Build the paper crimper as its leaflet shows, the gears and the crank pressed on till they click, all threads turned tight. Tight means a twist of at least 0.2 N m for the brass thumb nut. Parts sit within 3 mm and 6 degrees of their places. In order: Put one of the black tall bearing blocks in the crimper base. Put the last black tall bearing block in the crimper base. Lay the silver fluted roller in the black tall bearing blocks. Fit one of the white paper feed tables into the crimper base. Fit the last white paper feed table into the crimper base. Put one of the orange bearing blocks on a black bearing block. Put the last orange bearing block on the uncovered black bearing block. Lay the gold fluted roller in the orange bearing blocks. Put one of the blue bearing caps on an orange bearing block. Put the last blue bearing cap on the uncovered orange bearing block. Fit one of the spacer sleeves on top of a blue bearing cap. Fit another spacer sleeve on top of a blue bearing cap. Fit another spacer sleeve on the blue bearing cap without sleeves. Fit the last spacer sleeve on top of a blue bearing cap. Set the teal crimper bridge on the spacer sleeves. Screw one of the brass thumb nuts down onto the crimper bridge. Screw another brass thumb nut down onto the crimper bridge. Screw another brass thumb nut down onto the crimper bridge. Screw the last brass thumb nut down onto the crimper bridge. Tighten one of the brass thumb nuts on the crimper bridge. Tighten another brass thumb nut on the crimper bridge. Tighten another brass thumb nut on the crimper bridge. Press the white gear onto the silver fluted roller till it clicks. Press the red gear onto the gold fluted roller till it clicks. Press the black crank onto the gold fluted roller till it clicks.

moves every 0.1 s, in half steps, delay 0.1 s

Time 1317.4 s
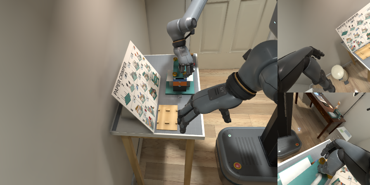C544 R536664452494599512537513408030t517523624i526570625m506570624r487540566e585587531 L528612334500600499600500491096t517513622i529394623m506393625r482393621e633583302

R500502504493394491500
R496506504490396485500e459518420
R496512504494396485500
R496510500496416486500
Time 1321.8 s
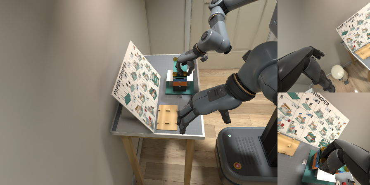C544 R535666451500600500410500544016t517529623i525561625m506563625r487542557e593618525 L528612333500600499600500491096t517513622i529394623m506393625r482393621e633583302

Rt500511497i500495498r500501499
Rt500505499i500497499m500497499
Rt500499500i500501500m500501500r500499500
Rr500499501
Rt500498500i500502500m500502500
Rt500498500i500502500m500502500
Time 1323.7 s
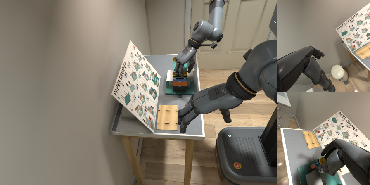C544 R535666452501600501416501446030t517524623i526570625m506570625r487540567e600600542 L528612334500600499600500491096t517513622i529394623m506393625r482393621e633583302

R500498502500420500500
R498498502500426500500
R498496502500428498500
R500496498504424498500e466500470
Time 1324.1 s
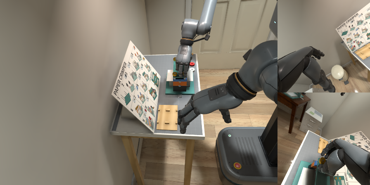C544 R535666452500600501467501406030t517524623i526570625m506570625r487540567e593584539 L528612333500600499600500491096t517513622i529394623m506393625r482393621e633583302

R501492494516412500500
R503490494524402501500
R502490496518396502500
R502496500508396499500
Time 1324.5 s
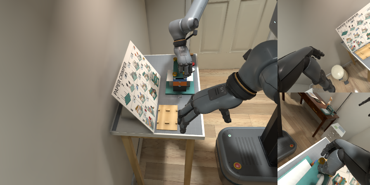C544 R535664452496599510523511403030t517524623i526570625m506570625r487540567e585587531 L528612334500600499600500491096t517513622i529394623m506393625r482393621e633583302

R500502504497396494500
R498506504490396487500
R498510504492394483500e462516416
R496510502494404485500e464500413
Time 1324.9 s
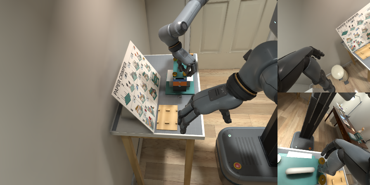C544 R535665452495600503589506455030t517524623i526570625m506570625r487540567e575592513 L528612334500600499600500491096t517513622i529394623m506393625r482393621e633583302

R498506498499442490500e480496444
hold
hold
hold
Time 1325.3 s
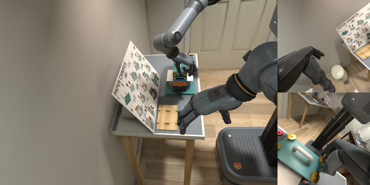C544 R535666451500600500599500489030t517524623i526570625m506570625r487540567e572592506 L528612333500600500600500491096t517513622i529394623m506393625r482393621e633583302

R500500502500500500500
Ri500499500m500498500
Rt500505500i499494500m500494500
L500500500
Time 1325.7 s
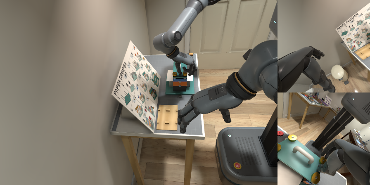C544 R535666452500600500599500489029t517524623i526570625m506569625r487540567e572592506 L528612333500600499600500491096t517513622i529394623m506393625r482393621e633583302

Ri499494500m500494500
Rt500504500i499494500m500494500
Rt500499500i499494500m500494500
Rt500501499i500498499m500498499
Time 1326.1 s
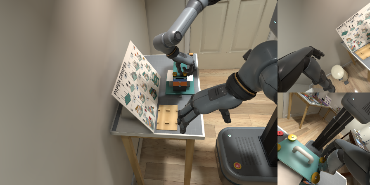C544 R535666452500600500599500489019t517527624i525564625m506563625r487540567e572592506 L528612334500600499600500491096t517513622i529394623m506393625r482393621e633583302

Rt501507498i500497498m500497498r500500499
Rt501513497i500495498m500496497r500500497
Rt501514497i500494498m500494497
Ri499493498r500500497
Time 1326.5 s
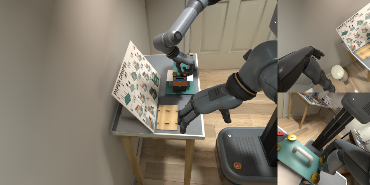C544 R535666452500600500599500489017t517529623i525563625m506562625r487540565e572592506 L528612333500600499600500491096t517513622i529394623m506393625r482393621e633583302

R500498502500526502500r500500497
R502500502503568506500r500500497
R502500502503596508500t502512497r500500497e529490575
R502500500503604508500
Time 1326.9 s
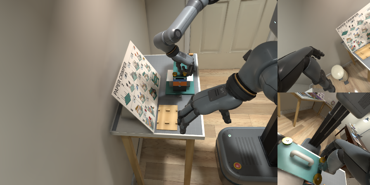C544 R535666452498600502594502466016t516529623i525563625m506562625r487540562e574592511 L528612333500600500600500491096t517513622i529394623m506393625r482393621e633583302

R502500500503606506500r500500497
R500500500502606502500e542478570
R500500500496604500500
R498500502488604499500r500501499
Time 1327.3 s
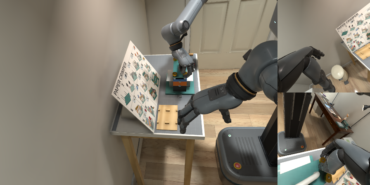C544 R535666452498600507535507407016t516529623i525563625m506562624r487540558e585587531 L528612333500600499600500491096t517513622i529394623m506393625r482393621e633582302

R500500504488596499500e546472553
R500500502492580501500
R500500500496570500500r500501499e529490527 Le502500500
R502500500498568500500
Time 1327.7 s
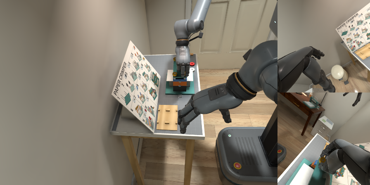C544 R535666452501600501470501405016t517529623i525563625m506562625r487541558e592583539 L528612333500600499600500491096t517513622i529394623m506393625r482393621e633583302

R502500498498570502500
R502500498498572502500
R500500498498580500500
R500500498500594500500
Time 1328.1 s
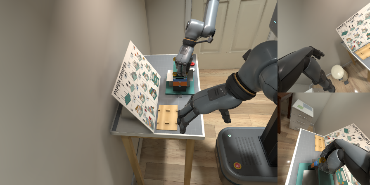C544 R535666452501600500426501432016t516529623i525563625m506562625r487542557e598594542 L528612334500600499600500491096t517513622i529394623m506393625r482393621e633582302

R500500498500602502500
R498500498500604502500e477568454
R498500498500606500500
R498500500502606500500
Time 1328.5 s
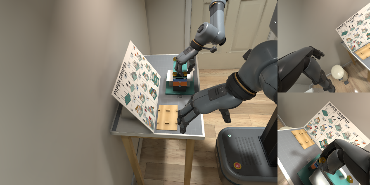C544 R535666452500600499400500500016t516529623i525562625m506562625r487542557e595609534 L528612334500600499600500491096t517513622i529394623m506393625r482393621e633583302

R500498500502578500500e469542437
R500498498502536500500
hold
hold
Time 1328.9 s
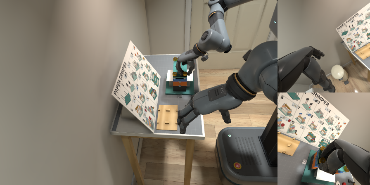C544 R535666452500600499410500544016t516529623i525562624m506562625r487542557e591615526 L528612333500600499600500491096t517513622i529394623m506393625r482393621e633583302

Rr500501500
Rt501506499i500497499m500497499
Rt499500500i500501500m500501500r500499500
Rt500499500r500499500
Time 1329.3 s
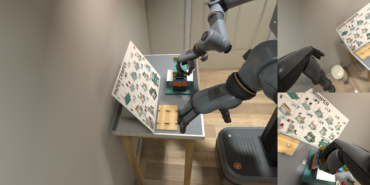C544 R535666452500600500410500544017t516528623i525562624m506562625r486543557e591615526 L528612334500600499600500491096t517513622i529394623m506393625r482393621e633583302

Rt500498500i500502500m500502500
R500500500t501498500i500502500m500502500
Rt500497500i500503500m500503500
Rt501496500i501505500m500506500r500499504
Rt501498500r500499505
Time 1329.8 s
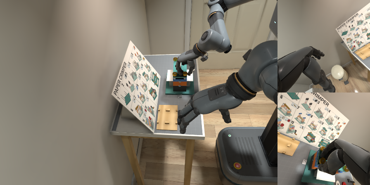C544 R535666452500600500410500544024t516525624i525566625m506565625r487542557e591615526 L528612333500600499600500491096t517513622i529394623m506393625r482393621e633583302

Ri500504500r500498506
Ri500502500r500500506
R500498500500474500500r500500505
R500496500500432500500
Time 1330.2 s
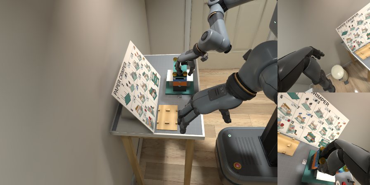C544 R535666452500600500410500544030t517523624i526570625m506570625r487540563e591615526 L528612333500600499600500491096t517513622i529394623m506393625r482393621e633583302

R502496502500404500500e534442571
R504498502500396500500
R504498502500394500500
R502498500498394500500e516426538
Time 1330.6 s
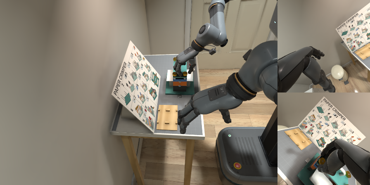C544 R535666452500600501403501475030t517523624i526570625m506570625r487540566e598602540 L528612334500600499600500491096t517513622i529394623m506393625r482393621e633583302

R500498500498404498500
R498498500498416498500
R500498500498424500500
R498498504500428500500
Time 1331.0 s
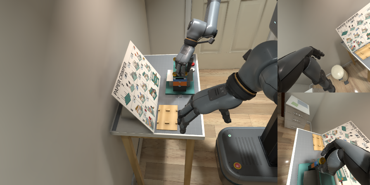C544 R535666452501600501436501424030t517523624i526570625m506570625r487540566e597590542 L528612333500600499600500491096t517513622i529394623m506393625r482393621e633583302

R498498504502432500500
R500496498502432500500e473502475
R502494496510422499500
R504492496524408499500
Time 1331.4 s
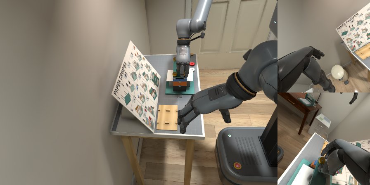C544 R535665452499600503489503401030t517523624i526570625m506570625r487540566e589583536 L528612333500600499600500491096t517513622i529394623m506393625r482393621e633583302

R502492496522398502500
R502496498512394501500
R500500502500394496500
R499504506493396491500e462522432
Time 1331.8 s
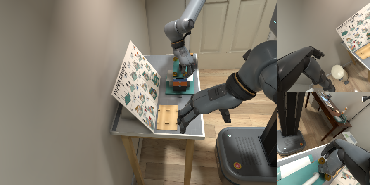C544 R535664452493599511551513415030t517523624i526570625m506570625r487540566e581586526 L528612333500600499600500491096t517513622i529394623m506393625r482393621e633583302

R499508506490396485500
R496510502494396483500e464510409
R496510500499426488500e472502427
R498504500502468496500
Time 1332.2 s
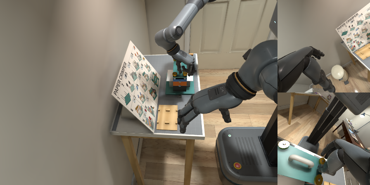C544 R535666452498600500597502475030t517523624i526570625m506570625r487540566e573591510 L528612334500600499600500491096t517513622i529394623m506393625r482393621e633583302

hold
hold
hold
hold
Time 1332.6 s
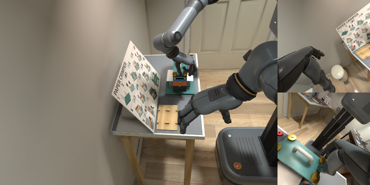C544 R535666452500600500599500489030t517523624i526570625m506570625r487540566e572590506 L528612333500600499600500491096t517513622i529394623m506393625r482393621e633583302

Rt500504500i500496500m500495500
Rt500506500i500495500m500494500
hold
Rt500505500i500495500m500494500
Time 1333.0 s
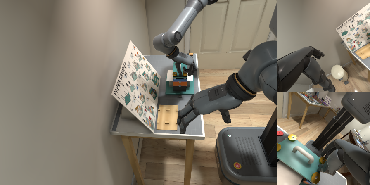C544 R535666452500600500599500488022t517527624i525566625m506565625r487540566e572590506 L528612333500600499600500491096t517513622i529394623m506393625r482393621e633583302

Rt500499500i500495500m500494500
Ri500495500m500499500
Rt501505499i500499500m500497499
Rt501511498i500498499m500496498r500500498
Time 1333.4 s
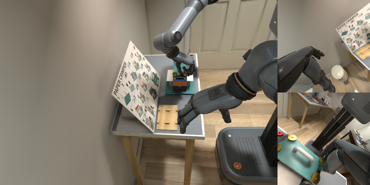C544 R535666452500600500599500488020t516526624i525563625m506563626r487540566e572590506 L528612333500600499600500491096t517513622i529394623m506393625r482393621e633583302

Rt501514496i500497498m500494497r500500497
Rt501511497
R500500500500512500500r500500497
R502500500500550504500i500496499r500500497
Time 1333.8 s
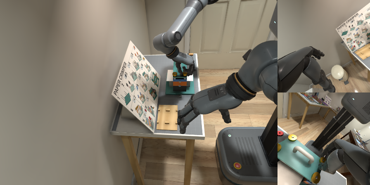C544 R535666452500600500599500488017t516529623i525564624m506563625r487540564e572590506 L528612333500600499600500491096t517513622i529394623m506393625r482393621e633583302

R502500500503586508500e526490570
R502500500503602508500i500495499r500500497
R502500500505604508500t501511497e537480576
R502500498502604504500t501512497i500494499m500493498r500501497
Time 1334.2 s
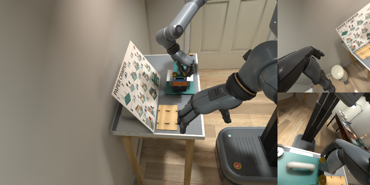C544 R535666452496600503579505439017t517529623i525564624m506563625r487540561e577589518 L528612334500600499600500491096t517513622i529394623m506393625r482393621e633583302

R500500498498604500500t501513496m500493497e544472568
R498500500490604499500r500501498
R498500502488598499500t501514496r500501498e542464556
R500500502490582499500m500494498r500501499e530456533
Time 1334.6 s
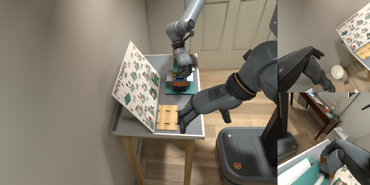C544 R535666452499600505514505401017t516529623i525563625m506562624r487541558e586584532 L528612333500600499600500491096t517513622i529394623m506393625r482393621e633583302

R500502500496566500500
R500502498498558500500e520490520
R500500498498560500500
R500500498500564500500e536572530 Le498504498
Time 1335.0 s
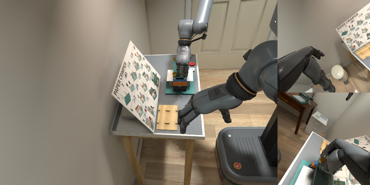C544 R535666452500600500457500410017t516529623i525563625m506563625r487542557e593579539 L528612333500600500600500491096t517513622i529394623m506393625r482393621e633583302

R500500498500566500500
R498500498500576502500
R498500498500592502500
R498500498500602502500
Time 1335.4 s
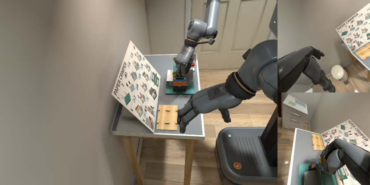C544 R535666452501600500417501444017t515529623i525563625m506563625r487542557e598596542 L528612334500600499600500491096t517513622i529394623m506393625r482393621e633583302

R496500498500606500500t503513497m500492497e475568457
R496500500500606500500
R496500500502606500500e458556428
R498500500504582500500e461532436
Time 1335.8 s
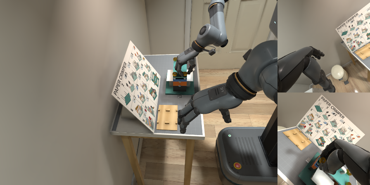C544 R535666452500600499400500508017t515529623i525563625m506563625r487542557e594607534 L528612334500600499600500491096t517513622i529394623m506393625r482393621e633584302

R498500500504540500500
R498500500502512500500
hold
hold
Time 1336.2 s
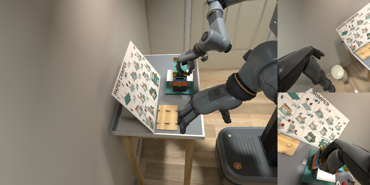C544 R535666452500600499410500544017t516529623i525562625m506563625r487542557e589611526 L528612333500600499600500491096t517513622i529394623m506393625r482393621e633583302

Rt502507499i500497499m500497499
Rt499500500i500499500m500501500
Rt500499500i500501500
Rt500499500i500502500m500502500
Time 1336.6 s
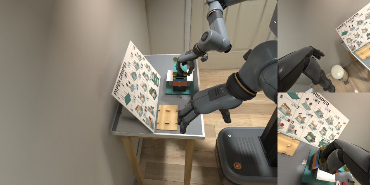C544 R535666452500600500410500544019t515527624i525563625m506564625r487542557e589611526 L528612333500600499600500491096t517513622i529394623m506393625r482393621e633583302

Rt501499500i500503500m500502500
Rt501498500i500503500m500503500
Rt501495500i501506500m500506500r500499504
Rt501496500r500499505
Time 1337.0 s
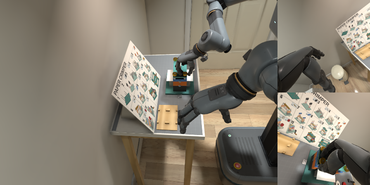C544 R535666452500600500410500544024t516525624i525566625m506566625r487542557e589611526 L528612333500600499600500491096t517513622i529394623m506393625r482393621e633583302

Rt501499500r500499505
Rm500501500r500499505
R502498500500478500500r500499505
R502496500500436500500e522460550
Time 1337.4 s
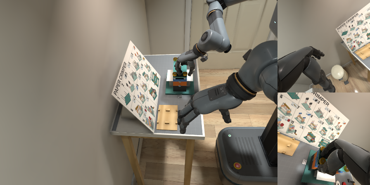C544 R535666451500600500409500542031t517523624i526570625m506571625r487541563e589611526 L528612333500600499600500491096t517513622i529394623m506393625r482393621e633583302

R502494502500406500500
R502496502500396500500r500500501
R502500502500396500500e532438551
R502500502498396500500
